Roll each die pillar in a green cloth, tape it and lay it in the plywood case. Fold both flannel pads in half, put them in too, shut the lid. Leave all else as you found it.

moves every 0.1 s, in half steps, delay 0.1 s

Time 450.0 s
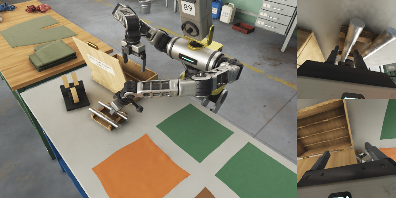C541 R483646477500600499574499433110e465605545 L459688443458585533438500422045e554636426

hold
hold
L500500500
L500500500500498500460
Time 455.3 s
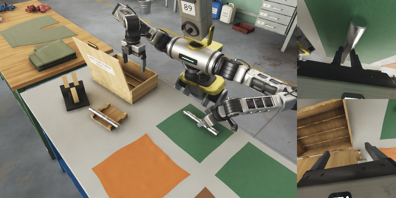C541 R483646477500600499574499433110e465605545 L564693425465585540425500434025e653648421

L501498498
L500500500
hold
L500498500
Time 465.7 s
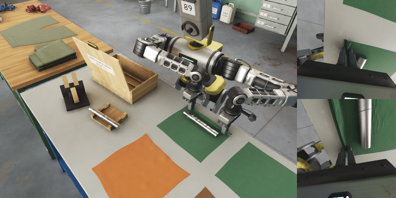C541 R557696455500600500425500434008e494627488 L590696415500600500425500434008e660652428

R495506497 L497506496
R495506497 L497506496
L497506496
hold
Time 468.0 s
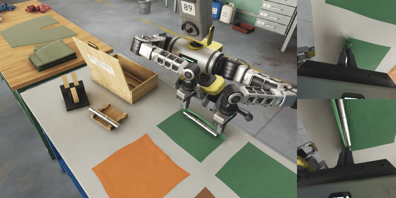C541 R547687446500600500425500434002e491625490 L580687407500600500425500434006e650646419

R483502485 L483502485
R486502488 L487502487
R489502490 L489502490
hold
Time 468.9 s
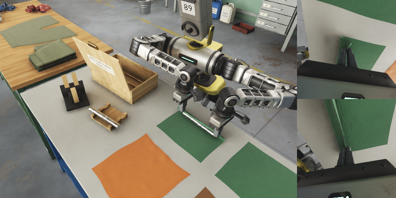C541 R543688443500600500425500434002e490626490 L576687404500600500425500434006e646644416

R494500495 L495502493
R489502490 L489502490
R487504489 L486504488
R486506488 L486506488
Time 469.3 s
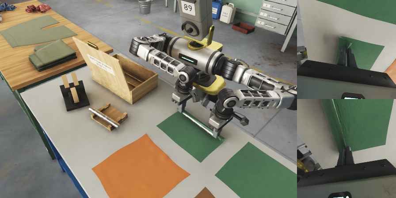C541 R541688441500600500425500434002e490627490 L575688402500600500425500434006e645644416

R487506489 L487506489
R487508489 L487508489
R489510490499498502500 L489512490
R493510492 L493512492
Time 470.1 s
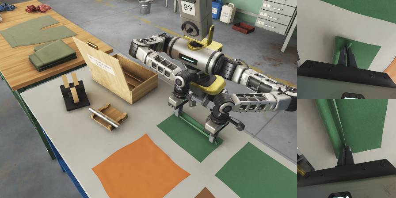C541 R537691438499600500425500434002e489629490 L571691399500600500425500434006e641643413

hold
R500500500500500500504 L500500500500500500507
hold
R498500499500500500507 L498500499500500500510
R496500498 L496500498
R495498497500500500505 L496500498
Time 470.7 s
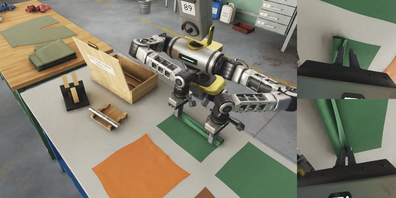C541 R537691438499600500425500434008e489629490 L571691399500600500425500434017e641643413

L496498498
R497498496501500498504
L498496499
R500496500 L500494500500498500503
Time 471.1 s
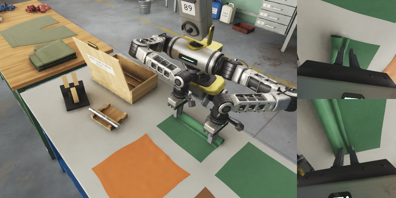C541 R537691437500600500425500434017e489629490 L570691398500600500425500434017e640643413

R500490500 L500488500
R500484500498500499504 L500484500
R500478500 L500478500e499486502
R499474502 L500476500
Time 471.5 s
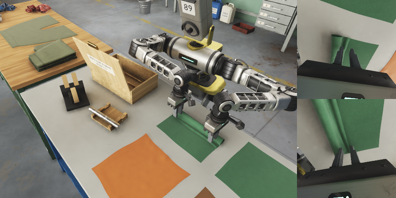C541 R537689437500600500425500434021e488629490 L570688398500600500425500434020e640642413

R500476500 L500478500
R500484500 L500484500500500500503
R500492500
hold
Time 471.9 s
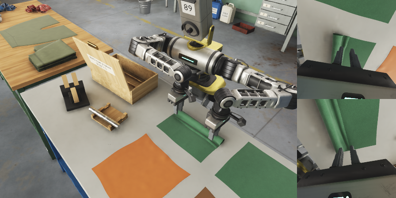C541 R537684437501600500425500434021e489626491 L570684398500600500425500433023e640640413

hold
hold
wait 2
R509502500496500498505 L502502510504500504503
R520504501492500494513 L505504518507502508512
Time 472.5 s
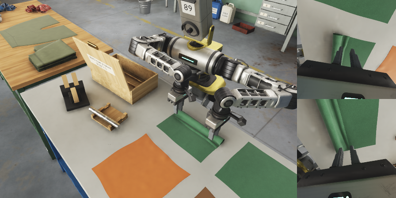C541 R537684437501600499425500434023e489626491 L570684399500600500425500433023e640640413

R530508503487500489500 L508508529513502511500
R534512503485500486509 L508510533517500515508
R533514501483500485500 L506512532519500516500
R528514498483500485503 L505514527517500515503
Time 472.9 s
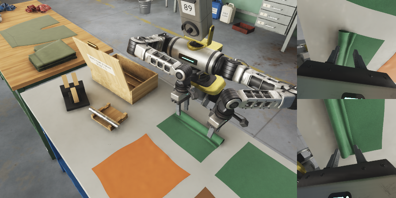C541 R543686437509599490425500434043e486627492 L572685405490599510425500434043e645643416

R519514498486500488500 L501516521514500512500
R513516497491500491500 L498516513510500507500
R507518495 L496518507504500504500
R504520496 L497520505
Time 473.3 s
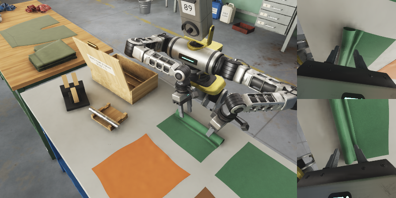C541 R547689437517597481425500434046e483630493 L572689409483597519425500434046e649646418

R504522497 L500520504
R503520499 L500520504
R503516499 L499518502
R501512498 L500514500
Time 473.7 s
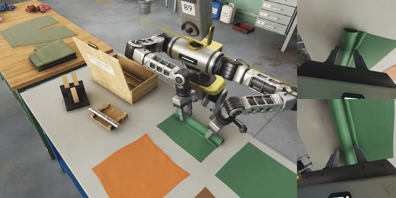C541 R548693436517597481425500434046e483632492 L572693410483597520425500434046e650647419

R500508500
hold
hold
hold
R500500500500500500494 L500500500500500500494
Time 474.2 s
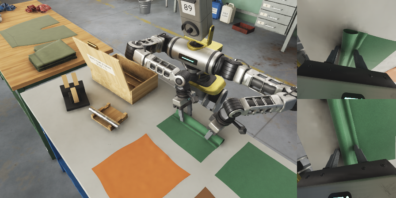C541 R548695436517597481425500434046e483633492 L572695410483597519425500434046e650648419

hold
hold
hold
R500500500500500500495 L500500500500500500495
hold
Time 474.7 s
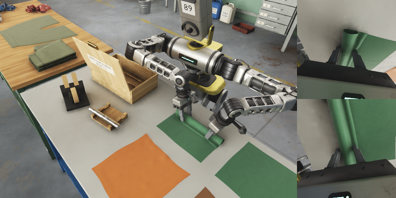C541 R548695436517597481425500434040e483633492 L572695410483597519425500434040e650648419

R500500500500500500494 L500500500500500500495
hold
hold
hold
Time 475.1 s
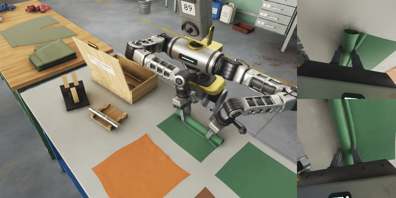C541 R548695436517597481425500434029e483633492 L572695410483597519425500434030e650648419

R500500500500500500496 L500500500500500500496
hold
hold
hold
R500500500500500500495 L500500500500500500495
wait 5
R500496500501500498500 L500496500502500496500
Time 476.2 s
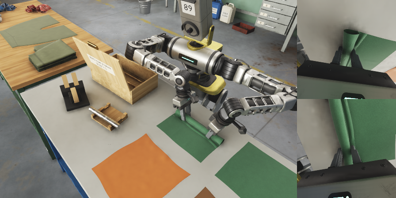C541 R548695436517597481425500434027e483633492 L572695410483597519425500434027e650648419

R500490500504500496500 L500492500505500494500
R498484499507500490500 L498486499509500491500
R498480499509500487500 L498482499511500487500
R498482499512500484500 L498480499512500484500
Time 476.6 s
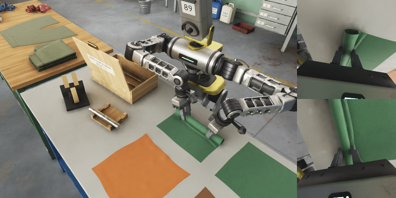C541 R548693436522596485425507434027e483634492 L571693409488596524425507434027e648647417

R500482500514500485500 L500480500515500483500
R500484500515500483500 L500484500515502483500
R498486499515500483500 L498488499515502483500
R498490499515500483500 L498490499515500483500
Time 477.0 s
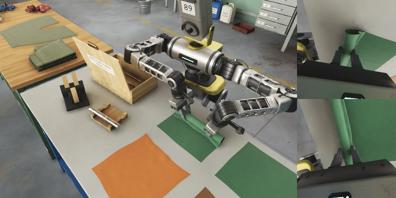C541 R547690436534594495427523436027e481638492 L571690409500594534427523436027e641644413

R500490500515500483500 L500492500515500483500e467488486
R500492500515500483500 L500492500515500483500e464484487
R500492500513500482500 L500492500515500483500
R500496500512500486500 L500494500512500486500
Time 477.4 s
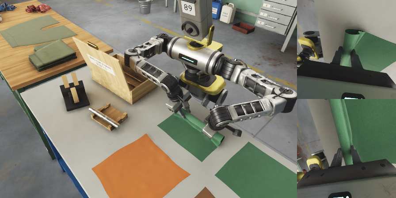C541 R547688436544590505430537439027e481642491 L571688409510589544430538439027e633641410

R500496500509500491500 L500496500507502490500
R500496500504500496500 L500498500504502496500
R500496500501500498500
hold
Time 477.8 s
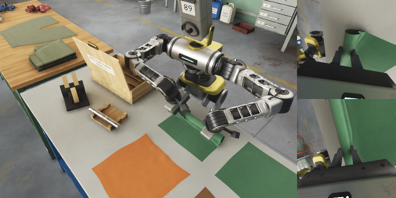C541 R547688436551586510433547442027e481645491 L571688409517585549433547442027e629641408

R500498500
hold
R498498499 L498498499
R495500497 L495498497
R492502494 L492500494
R490502493 L490502493500500500500
R491502491 L490502493
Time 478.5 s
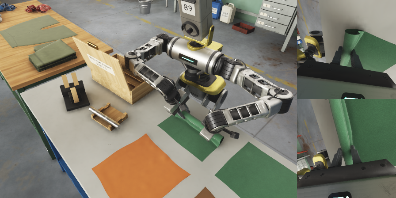C541 R546688435551585510434547442027e481646491 L570688408517585549433547442027e628641408

R491504491 L490504493499500502500
R491506491 L490506493
R490508493497500501500 L490506493499500502500
R494508495494500504500 L494506495496500504500
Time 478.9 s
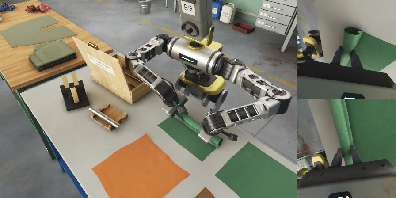C541 R544689433551586510434547442027e482647490 L568690407517586549433546442027e626641407

R496508496492500507500 L496508496493500510500
R497506496489500513500 L498508499491500513500
R496506498488500514500 L498508499488500514500
R500506500490500511500 L498504499489500513500
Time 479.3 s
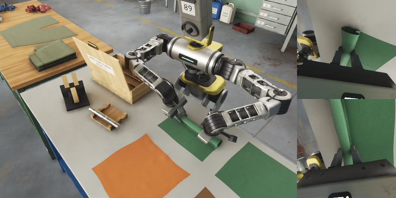C541 R543692432546589506431539439027e481646491 L567692405511589545431539439027e628642408

R500504500492500507500 L500502500494500508500
R500500500496500504500
L499498502499500502500
hold
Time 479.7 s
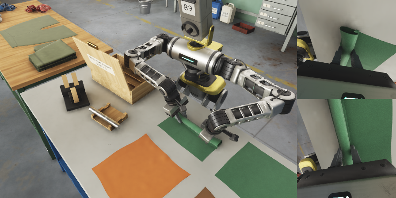C541 R543693432540592500429531437027e481644491 L567693405505592540429532437027e631642409

R500498500
hold
R504498502 L502498501
R504498504 L504498504
R508498506497500501500 L507500508499500502500
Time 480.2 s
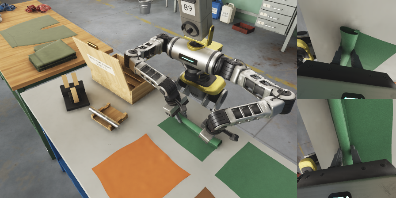C541 R543693432540592500429531437027e481644491 L567693406505592540429531437027e632642409

R510498507 L509500509
R511498510 L511498510497500501500
R511498510497500501500 L511498510496500503500
R511498510496500503500 L511498510
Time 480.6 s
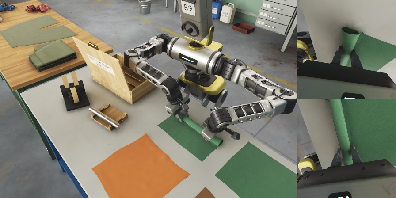C541 R545693434539592499428530437027e480643492 L569693407504592538428529437027e634643410

R511500510496500504500 L509498509498500504500
R509500509496500504500e502482501 L507500508495500506500
R506500505495500506500 L506500505494500508500
R504500502494500508500 L504500502494500508500
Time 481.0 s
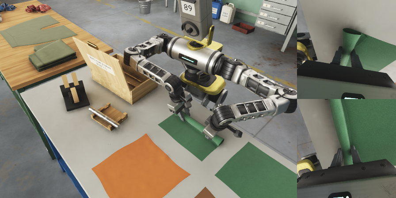C541 R547694436536593496427525436027e480641492 L571694409501594535427525436027e639644412

R502500501494498508500 L502500501494500508500
R502500501496500504500
R500500500497500501500
hold
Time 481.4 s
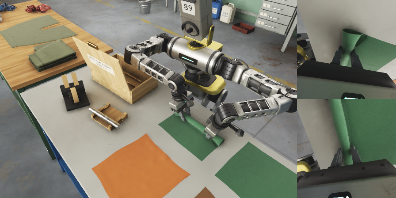C541 R548694436531595493426519435027e481638492 L572694409497595532426519435027e642645414

R499498502
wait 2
R500500500 L500500500
hold
R499502502 L499500502
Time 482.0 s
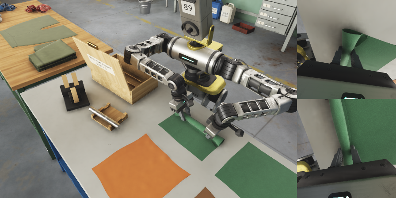C541 R548694436531595492426519435027e481638492 L572694409497595532426519435027e642645414

R499502502502500501500 L499502502
hold
L500500500500500500500
hold
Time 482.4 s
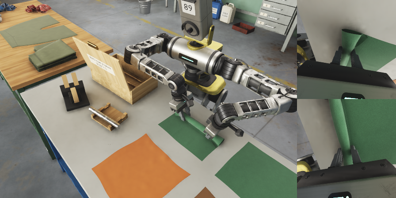C541 R548694436531595493426519435027e481638492 L571694410496595532426519435027e642645414

hold
R500498500
hold
hold
hold
R500498500
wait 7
R500500500500500500510 L500502500500500500510
R500500500500500500504 L500502500500500500504
L500504500
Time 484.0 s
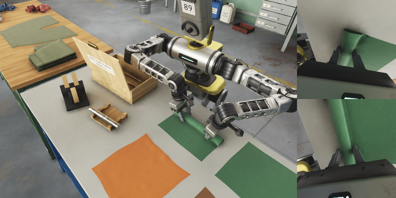C541 R548694436531595493426519435037e481638492 L571694410496595531426519435036e642645414

hold
hold
hold
hold
hold
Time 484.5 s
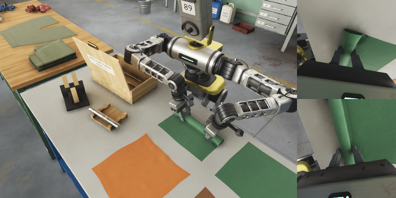C541 R548694436531595493426519435031e481638492 L571694410496595531426519435030e642645414

hold
R500504500496500504500 L500502500496500503500
R500506500491500509500 L500502500491500509500
R498504499487500513500 L501500498487500513500
R498502499485500517500 L499498497484500519500
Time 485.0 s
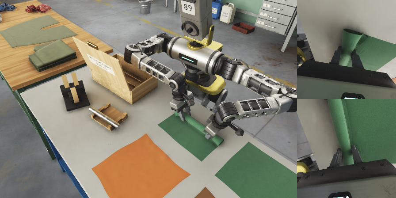C541 R548694436528596490426515435030e481637492 L571694410494596528426514435031e644645415

R498502499481500520500 L499498497483500521500
R500500500481500520500 L501500498483500521500
R498498499481500520500 L500500500481500520500
R498498499483500521500 L500500500481500520500
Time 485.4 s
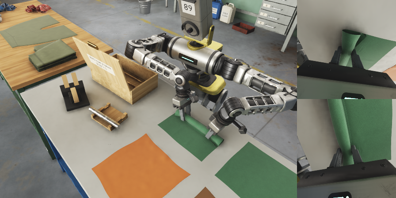C541 R547695436514596478425496434031e484631492 L571694409480596517425495434031e652648420

R498498499483500521500 L500498500483500521500
R501500498481500520500 L501498498483500521500
R498500499481500520500 L499498497482500518500
R499502497483500521500 L498500499484500519500
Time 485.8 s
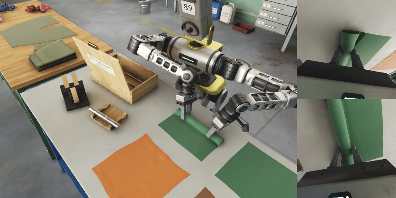C541 R547694436500594465427476436031e488624492 L571694409465594504427475436031e659651427

R497504496487502518500 L500500500488500516500
R497506496489500513500 L500502500490500511500
R496508496495500506500 L498502499495500506500
L498504499
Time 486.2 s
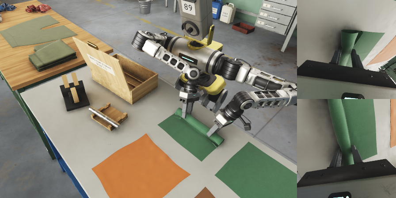C541 R548693436489589455431461439031e493619492 L571693409455589494431460439031e665654433

hold
hold
R496506498499502502495 L499504497501500498495
R496502498499502502490 L499502497501500498490
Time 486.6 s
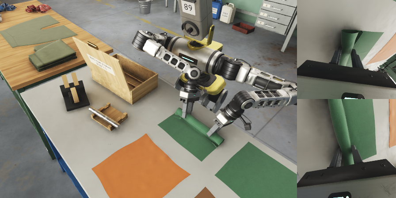C541 R548693437488588455431460439031e494619492 L571693409453588493432459440031e665654434

hold
L500502500502500501500
hold
hold
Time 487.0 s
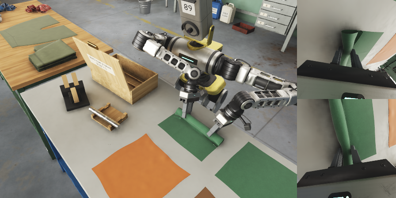C541 R547693436488588455431459440027e494619492 L571693409454588493431459440027e665654434

hold
R500502500500500500500
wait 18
R498502499504500496500 L501502498504500496500
R498502499510500489500 L501502498510500489500
R496502498515500483500 L499502497516498481500
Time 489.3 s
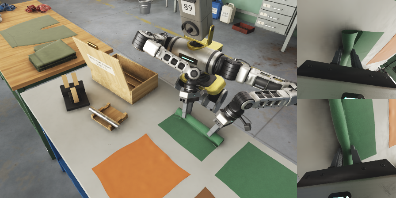C541 R547693436489589455431461439027e493620492 L571693409454589495431461439027e665654433

R496502498519500480500 L499500497518498478500
R496502498520500477500 L497500496519500476500
R496500498520500477500 L497500496520500477500
R498502499522500478500 L497500496521500475500
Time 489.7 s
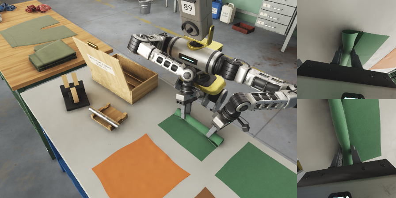C541 R547693436503594467427479435026e487625493 L571693409468595506427479435027e657650425

R498502499522500478500 L499500497520500477500
R498500499520500477500 L499500497520500477500
R498500499520500477500 L499500497520500477500e454480471
R498500499522500478500 L497500496519500476500
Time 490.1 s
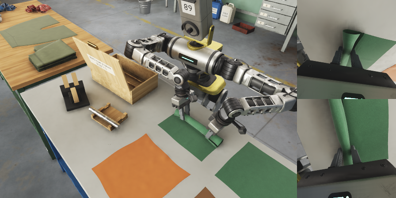C541 R546693435517596480425500434026e482632493 L571693408483597520425500434027e648647417

R498500499520500477500 L497500496519500476500
R498498499520500477500 L496498498520500477500
R498498499520500477500 L499498497520500478500
R498498499516500481500 L499498497516500481500
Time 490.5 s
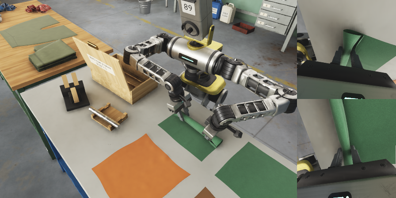C541 R546693435536593497427526436026e480640492 L570693408502593536428527436027e637644411

R498498499511500487500 L498496499511500487500
R497498501505498494500 L498498499504500493500
R500498500 L500498500
R500498500500500500500
